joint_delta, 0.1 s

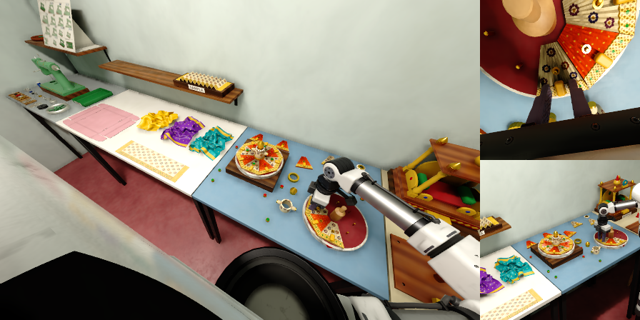R joints 71 92 -102 120 86 -79 -39, 646 -84 846, -1 0 -100, -100 3 1, 28. Torso joints 659. Base. Camera 240 37 1449, 59 31 -74, 47 -88 0

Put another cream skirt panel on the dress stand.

R500500501500500500500504 B500500500
